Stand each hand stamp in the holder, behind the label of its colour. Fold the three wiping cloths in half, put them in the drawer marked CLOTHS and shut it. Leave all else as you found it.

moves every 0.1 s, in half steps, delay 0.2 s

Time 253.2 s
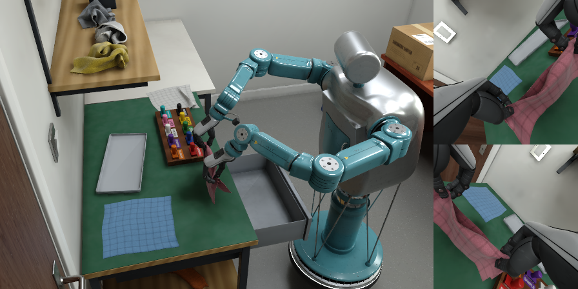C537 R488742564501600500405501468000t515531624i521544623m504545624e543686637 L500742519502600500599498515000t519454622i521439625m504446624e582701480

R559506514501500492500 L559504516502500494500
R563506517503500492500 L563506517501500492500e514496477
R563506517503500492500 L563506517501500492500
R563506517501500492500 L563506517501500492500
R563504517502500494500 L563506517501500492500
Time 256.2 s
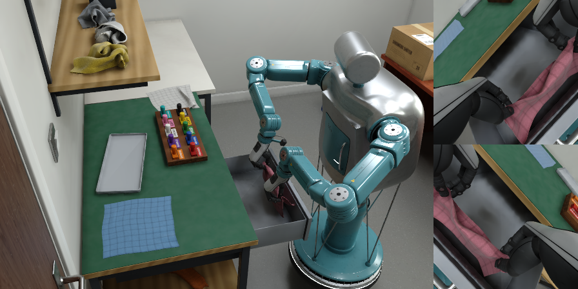C537 R552783581539591513414541470000t515531624i521544623m504545624e544701650 L563783536540591507590459514000t519454622i521439625m504446623e595721469

R504512500 L506512502
R502506500 L502508502
hold
L500500500
hold
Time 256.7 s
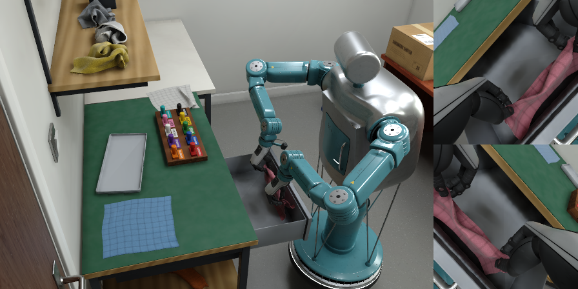C537 R553787581539591514414542470000t515531624i521544623m504545624e544704649 L565786536542591507590458514000t519454622i521439625m504446623e596724469

hold
hold
hold
hold
hold
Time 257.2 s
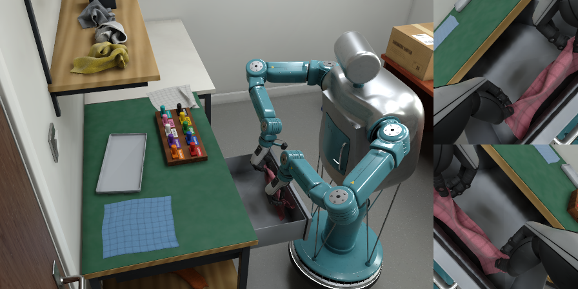C537 R553787581539591514414542470000t515531624i521544623m504545624e544704649 L565786536542591507590458514000t519454622i521439625m504446623e596724469

hold
R500502500 L500502500
R498506500 L498506498
R498512500 L498512498
R496516500 L496516498
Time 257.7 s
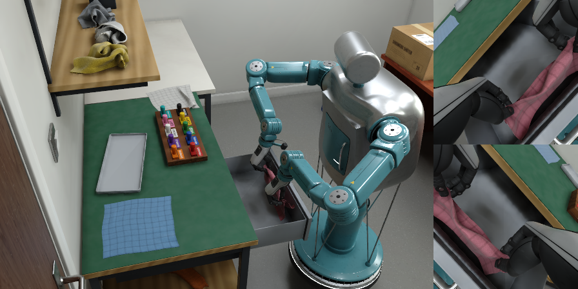C537 R553787581539591514414542470000t515531624i521544623m504545624e544704649 L565787536542591507590458514000t519454622i521439625m504446623e596724469

R494520500 L494520498
R494522498 L494524496
R492524499 L492526497
R488522497 L488524495
R486520497500502500500 L486520495
